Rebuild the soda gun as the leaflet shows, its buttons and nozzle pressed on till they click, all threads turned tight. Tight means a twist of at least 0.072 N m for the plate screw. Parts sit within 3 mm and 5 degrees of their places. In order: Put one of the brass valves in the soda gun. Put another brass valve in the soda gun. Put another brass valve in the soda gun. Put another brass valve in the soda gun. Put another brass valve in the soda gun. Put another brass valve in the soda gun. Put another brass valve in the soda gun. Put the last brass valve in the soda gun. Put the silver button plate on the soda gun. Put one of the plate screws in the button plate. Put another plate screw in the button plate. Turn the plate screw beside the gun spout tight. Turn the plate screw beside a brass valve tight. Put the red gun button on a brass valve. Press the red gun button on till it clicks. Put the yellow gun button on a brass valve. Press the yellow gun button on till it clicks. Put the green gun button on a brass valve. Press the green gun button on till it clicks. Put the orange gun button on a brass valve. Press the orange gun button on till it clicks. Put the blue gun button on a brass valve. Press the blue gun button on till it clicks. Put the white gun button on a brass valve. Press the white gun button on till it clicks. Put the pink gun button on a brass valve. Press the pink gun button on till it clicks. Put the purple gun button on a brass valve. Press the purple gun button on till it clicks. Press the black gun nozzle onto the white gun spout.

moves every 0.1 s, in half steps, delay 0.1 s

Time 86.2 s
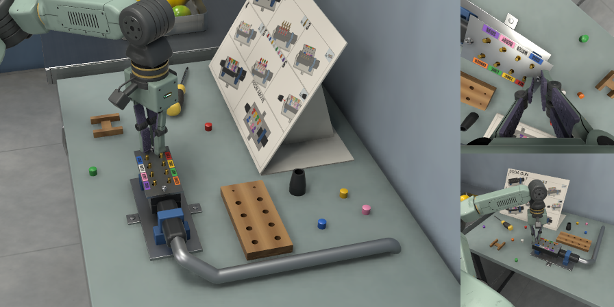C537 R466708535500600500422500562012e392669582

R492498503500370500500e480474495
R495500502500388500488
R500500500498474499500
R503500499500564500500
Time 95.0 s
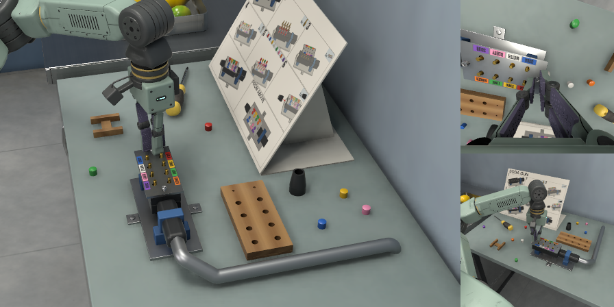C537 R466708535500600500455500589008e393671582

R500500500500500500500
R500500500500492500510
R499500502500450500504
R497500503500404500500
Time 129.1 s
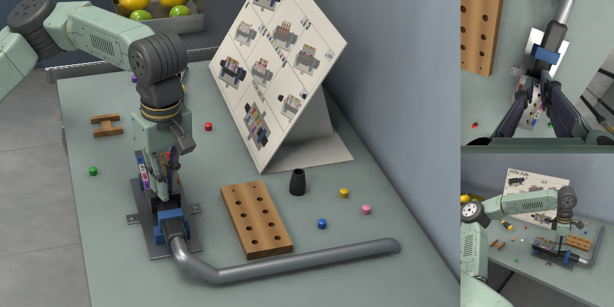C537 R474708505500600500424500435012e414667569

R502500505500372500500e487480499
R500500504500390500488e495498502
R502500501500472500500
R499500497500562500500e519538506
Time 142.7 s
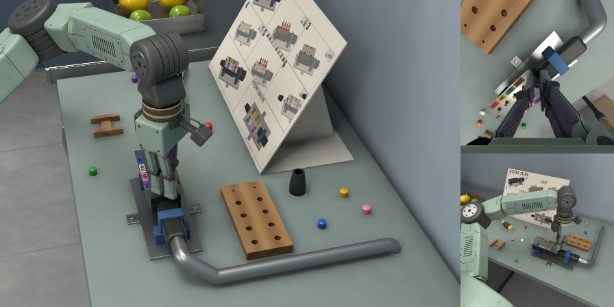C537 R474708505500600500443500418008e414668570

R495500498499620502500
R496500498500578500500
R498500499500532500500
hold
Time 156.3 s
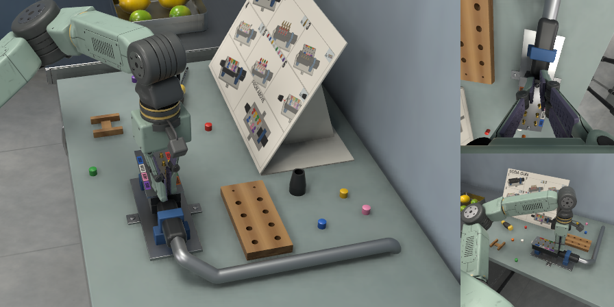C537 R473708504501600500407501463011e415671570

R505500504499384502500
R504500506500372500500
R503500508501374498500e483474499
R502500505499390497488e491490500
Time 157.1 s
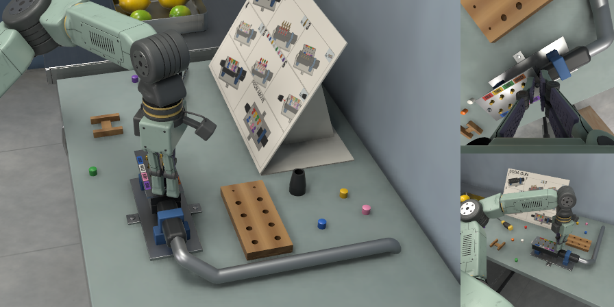C537 R474708505500600500462500407008e412665569

R495500496500628500500e513524501
R495500496500608500510e504508500
R498500499500528500504
R504500502499438502500
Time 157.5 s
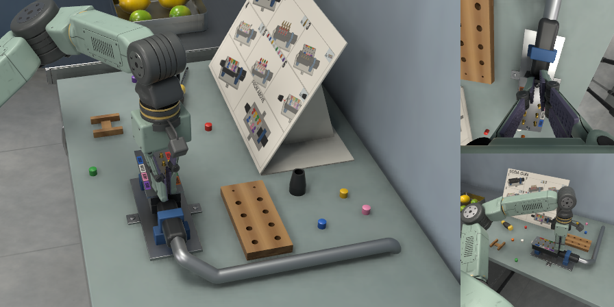C537 R473708504501600500407501462009e415670570

R505500504499384502500
R504500506500372500500
R503500508501374498500e486476498
R502500505500388500488
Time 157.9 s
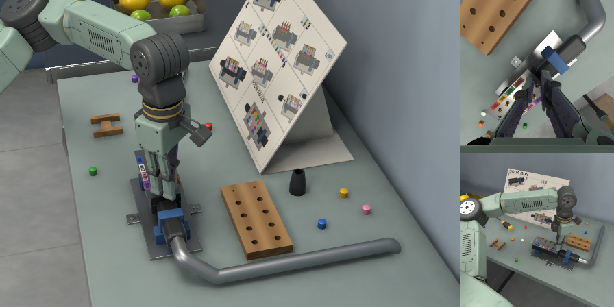C537 R474708505500600500460500408012e412663569

R502500501500472500500e505512504
R499500497500562500500
R498500495500616500500
R496500494500626500500
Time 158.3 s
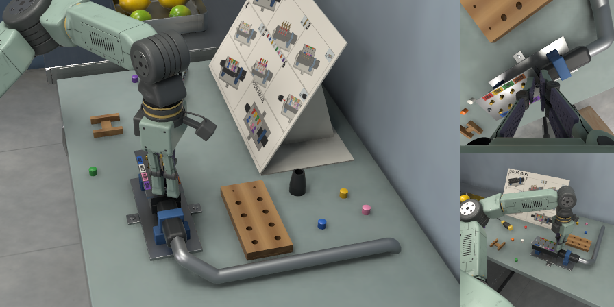C537 R474708505500600500463500407008e412665569

R495500496500628500500e514530502
R495500496499618502500e504510502
R496500498499580502500
hold
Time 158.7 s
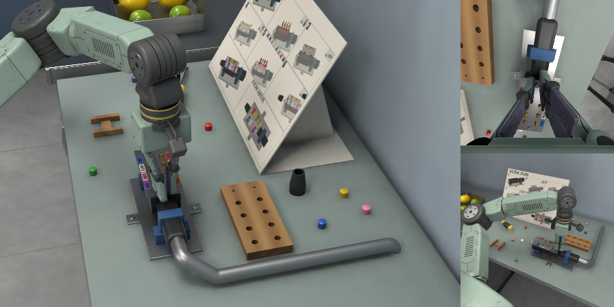C537 R473708504500600500405500467008e415671570

hold
R500500500500500500500
R500500500500492500510
R502500501500450500504
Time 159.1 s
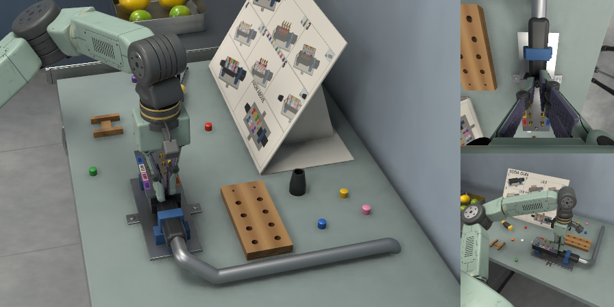C537 R473708504500600500404500473008e415671570

R505500502500404500500
R505500504500380500500
R504500506500372500500e478460495
R503500508500372500500e487480499
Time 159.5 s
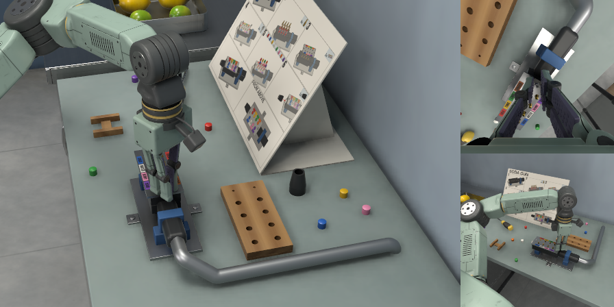C537 R474708505500600500440500420012e413665569

R502500505500388500488e495498502
R502500501501470498500
R499500497501562498500e519538506
R498500495500616500500
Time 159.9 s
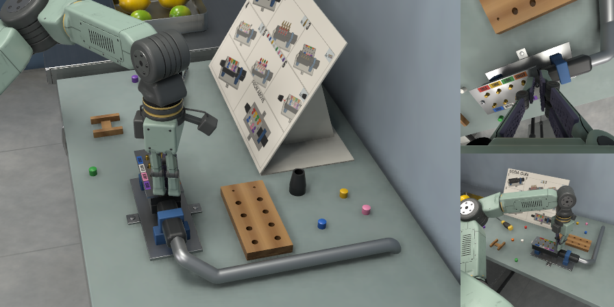C537 R474708506500600500482500402008e411663569

R496500494499626502500
R495500496500628500500e506514501
R495500496500612500510
R498500499500528500504
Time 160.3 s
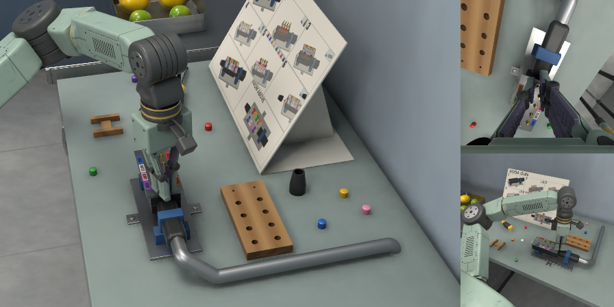C537 R473708505500600500413500451007e415671570

R504500502499436502500
R505500504500382500500
R505500504500372500500
R503500508498374499500e479466497
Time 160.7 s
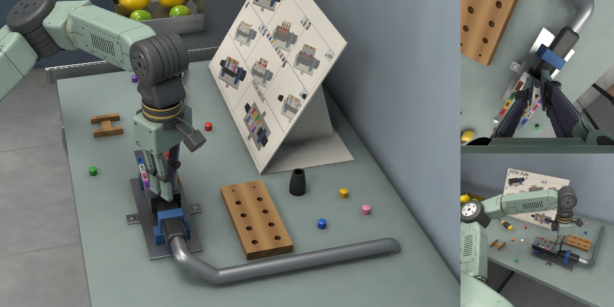C537 R474708505500600500441500419012e414667569

R503500508498388499488e489486500
R499500502500470500500
R500500496500564500500
R498500495500616500500
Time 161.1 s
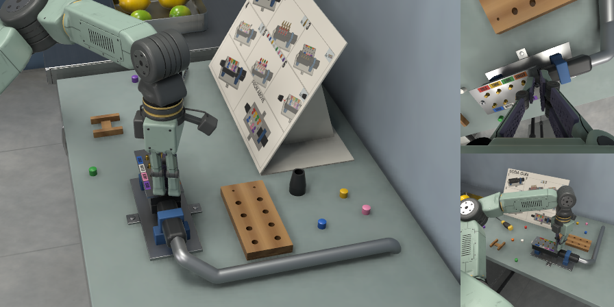C537 R474708506500600500483500402008e411663569

R496500494500628500500
R495500496500630500500e510520502
R495500496500612500510
R498500499500528500504
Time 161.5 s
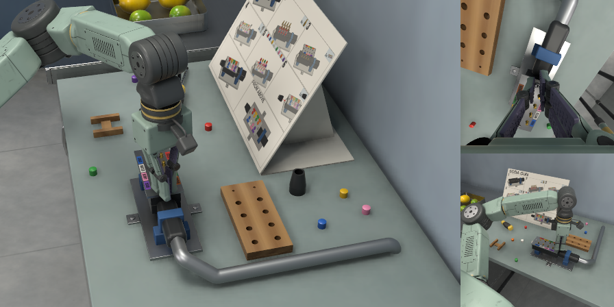C537 R473708505500600500413500450008e415670570

R504500502500438500500
R505500504500384500500
R504500506500374500500
R503500508498372499500e484472497
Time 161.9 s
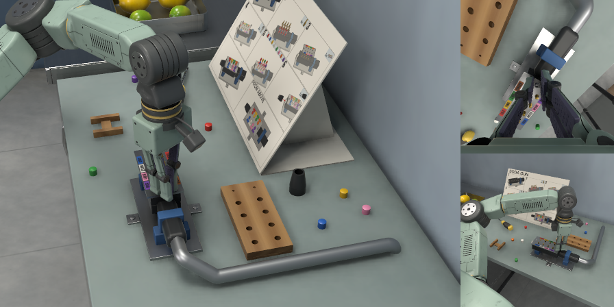C537 R474708505500600500440500420012e413666569

R502500505498388499488e491488500
R500500500500470500500
R499500497500564500500
R498500495500616500500
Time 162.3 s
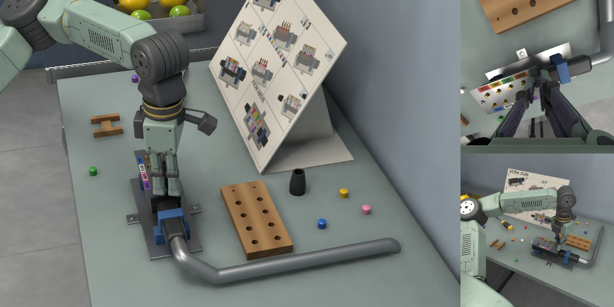C537 R474708506500600500483500401008e411663569

R496500494500628500500
R495500496500626500500e513524501
R495500496499612502510e504510500
R498500499499528502504
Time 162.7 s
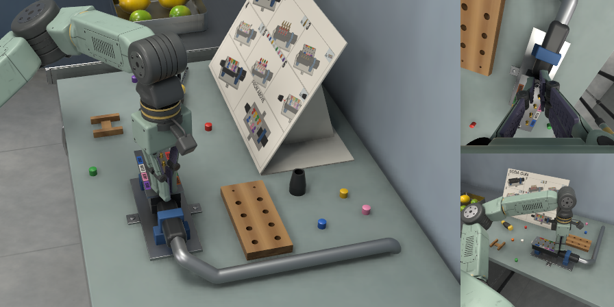C537 R473708505500600500413500450008e415670570

R504500502500438500500
R505500504500384500500
R504500506500374500500
R503500508500372500500e487478499
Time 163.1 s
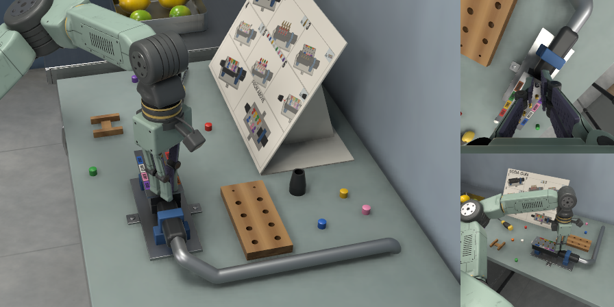C537 R474708505500600500440500420012e413666569

R502500505500386500488e494490499
R502502501500472500500
R499500497500564500500
R498500495500616500500
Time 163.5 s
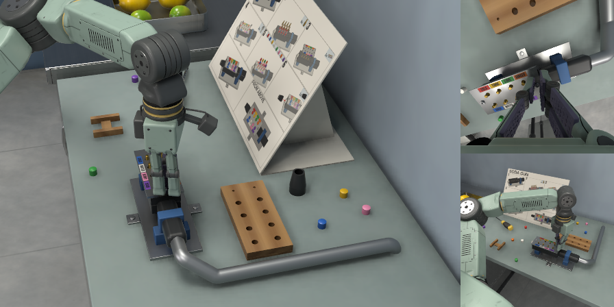C537 R474708506500600500482500402008e411663569

R496500494500628500500
R495500496500628500500e516532503
R495500496500620500500e505514502
R496500498500578500500
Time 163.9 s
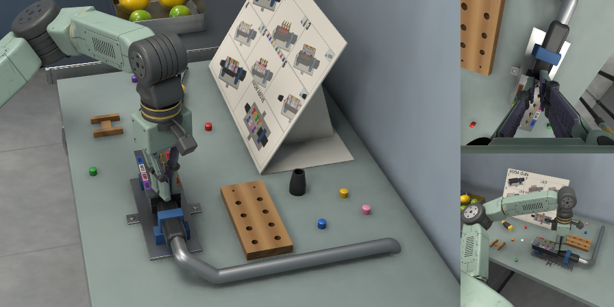C537 R473708505500600500413500452007e415671570

R498500499499530502500
hold
R500500500500500500500
R500500500500492500510
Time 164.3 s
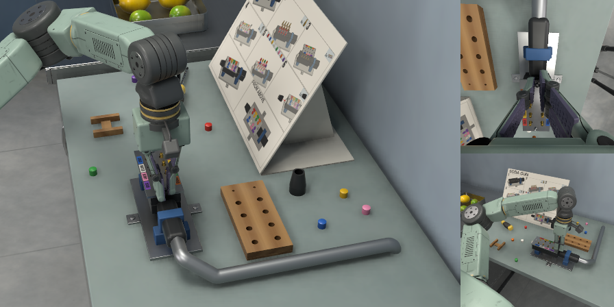C537 R473708504500600500404500473007e415671570

R502500501500450500505
R505500502500404500500
R505500504500380500500
R504500506500374500500
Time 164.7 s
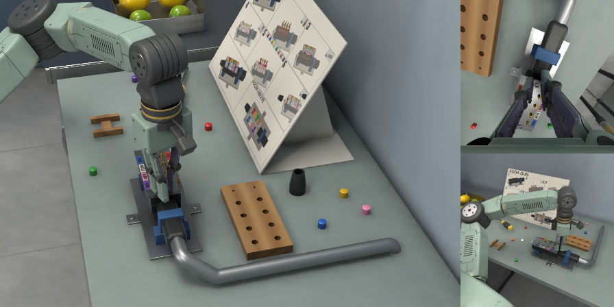C537 R474708505500600500425500434012e414668569

R503500508501374498500e487480499
R502500505501388498488
R502500501500472500500
R499500497500562500500
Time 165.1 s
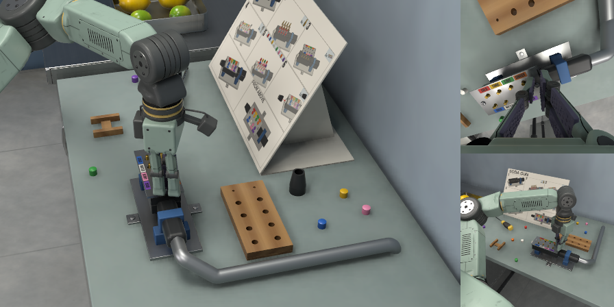C537 R474708506500600500493500400009e411662569

R498500495500614500500
R496500494500626500500
R495500496499630502500e518536504
R495500496499612502510e505514502
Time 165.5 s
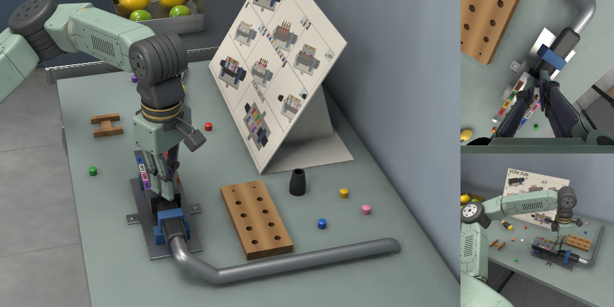C537 R474708505500600500426501433008e414668570

R498500499500526500504
R504500502500436500500
R505500504500384500500
R504500506498372499500
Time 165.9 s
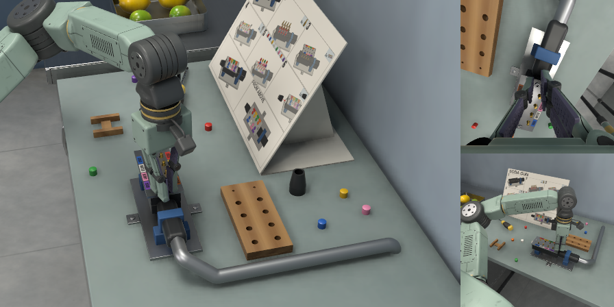C537 R474708505500600500424500435012e414668569

R504500506498372499500e487480499
R502500505500388500488e497500501
R502500501500472500500
R499500497500562500500
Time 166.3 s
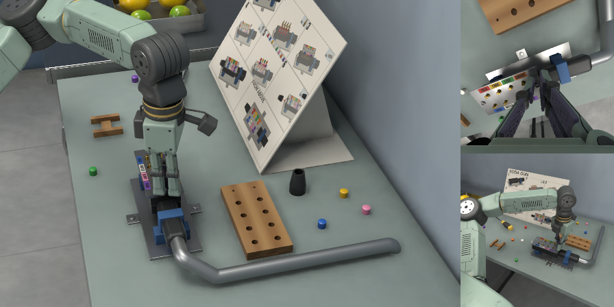C537 R474708506500600500494500400009e411663569

R498500495500616500500
R496500494500626500500
R495500496500626500500e513522501
R495500496499614502510
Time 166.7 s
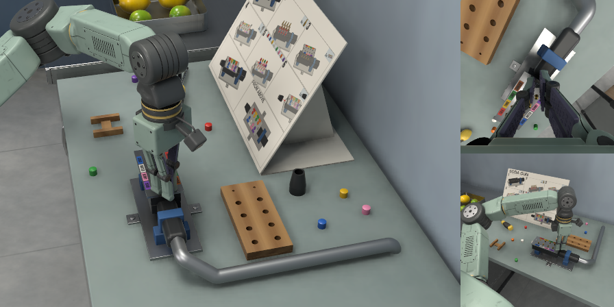C537 R474708505500600500426500432008e415670570

R498500499499530502504
R504500502500438500500
R505500504500384500500e476450496
R504500506500370500500
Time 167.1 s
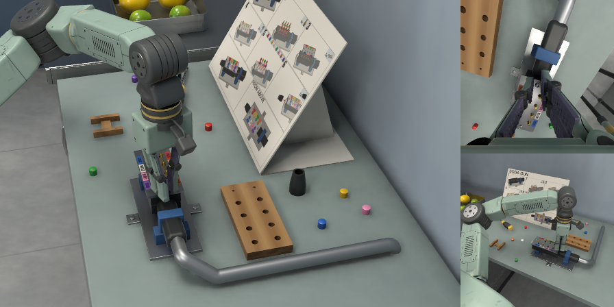C537 R474708505500600500424500435012e415670570

R503500508500372500500e484472497
R502500505500388500488e493494501
R502500501500464500500
R499500497500544500500
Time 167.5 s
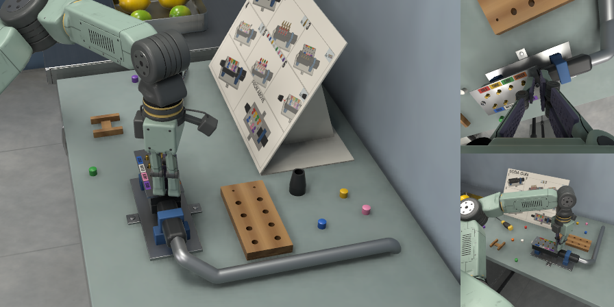C537 R474708506500600500495500400009e411663569

R498500495500592500500
R498500495500596500500
R499500497500562500500
R498500499500526500500
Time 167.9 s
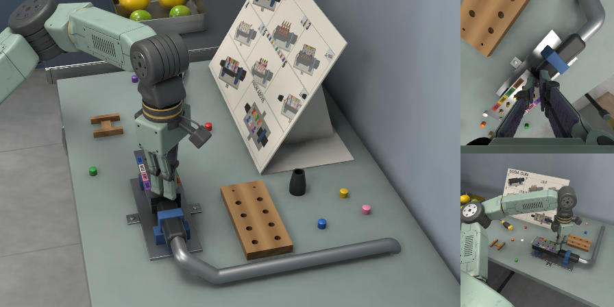C537 R474708505500600500441500419008e414668569

R500500500
hold
R500500500500506500500
R498500499500534500500
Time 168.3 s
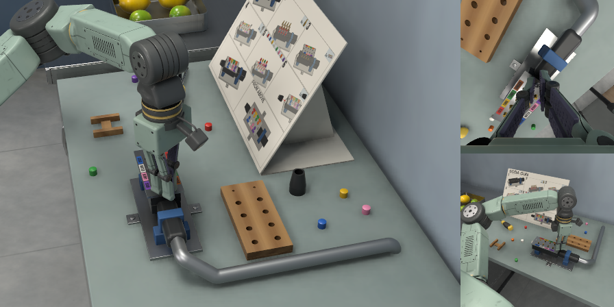C537 R474708505500600500437500422008e415669570

R497500497500566500500e502506501
R496500498500584500500e500500500
R496500498499574502510
R500500500499504502504
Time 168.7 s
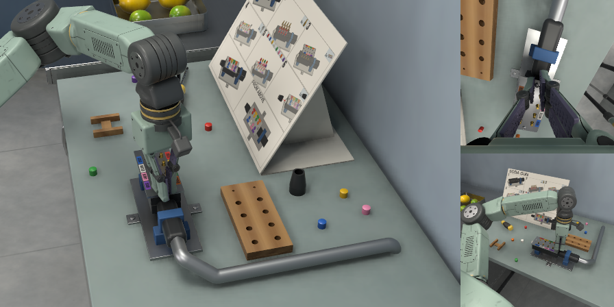C537 R473708505500600500410500457008e415670570

R504500502500426500500
R505500504500380500500
R504500506500374500500
R503500508500372500500e484472497
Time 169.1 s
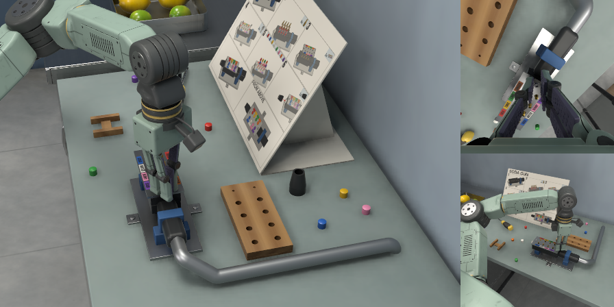C537 R474708505500600500440500420012e413666569

R501500507500388500488e491488500
R502500501500470500500
R500500496500564500500
R499500493500616500500
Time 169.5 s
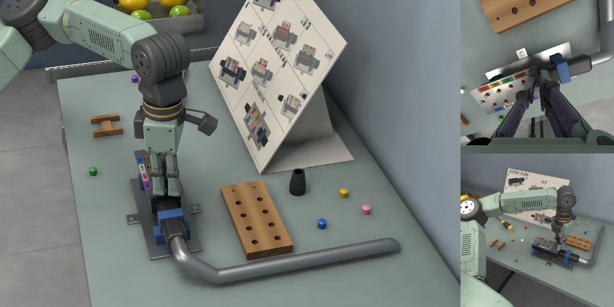C537 R474708506499600500483500402008e411663569

R498500495500620500500
R497500497498578499500
R499500497498534499500
hold
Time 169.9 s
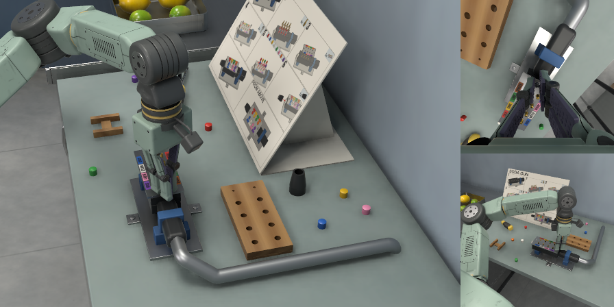C537 R473708505500600500426500433008e415670570

hold
R501500498500516500500
R499500497500530500500
R499500497500526500500
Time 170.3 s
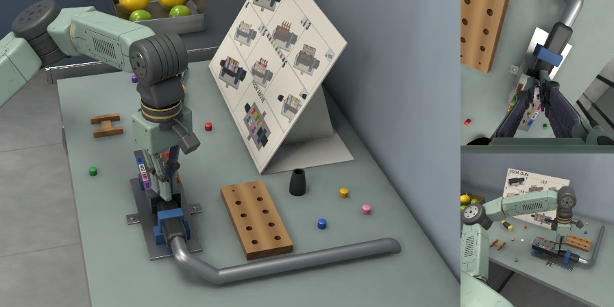C537 R473708505500600500421500439008e415671570

hold
R500500500
hold
R500500500500500500510
R500500500500500500505
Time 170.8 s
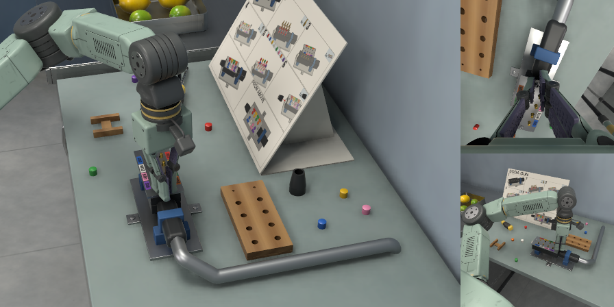C537 R473708505500600500416500446007e416672570

hold
R500500500
R500496500
R500480504
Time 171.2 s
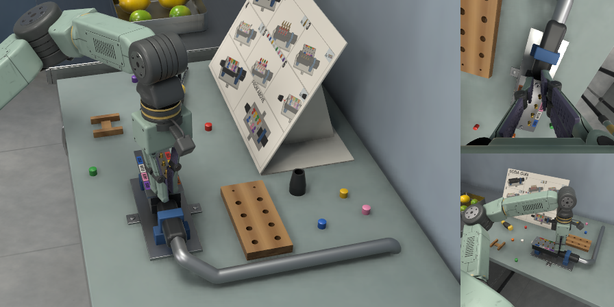C537 R473708505500600500416500446013e416672570

R503464512500500500515
R510464542500498500500e478476505
R515476573500496500500e459472517
R521490599500494500500e455488526
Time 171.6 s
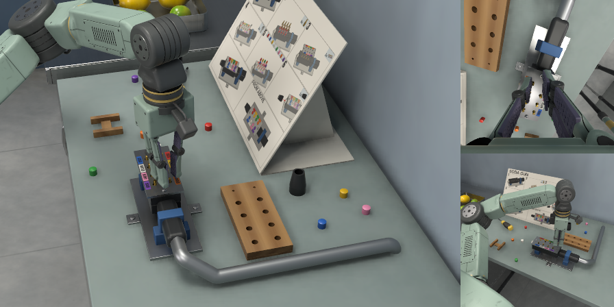C537 R475702510500600500416500445022e414669570

R525500606500492500500
R526508613500490500500
R523512609500492500500
R522512611502492501500
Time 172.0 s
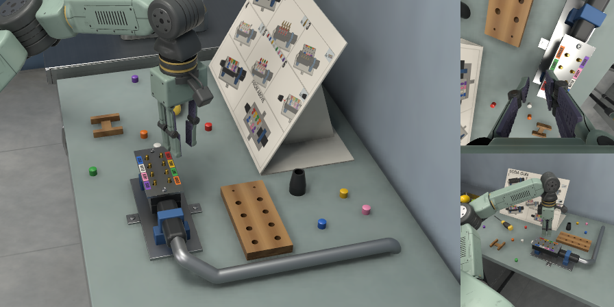C537 R479702532500600499420499440028e406669575

R525512610502492501500
R526512608501490498500e477488507
R525514610501490498500e479484504
R523518609503490499500
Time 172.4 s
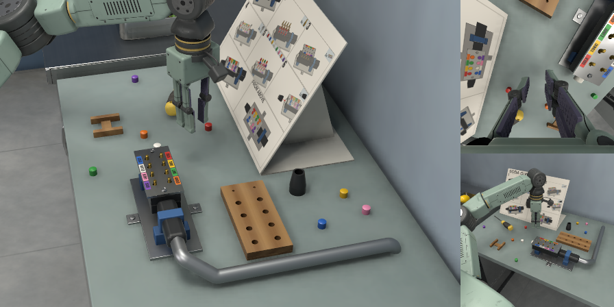C537 R484705554500600499424499435028e402671578

R524530603503492499500
R519544585503494499500
R513552563501494498500
R509550535
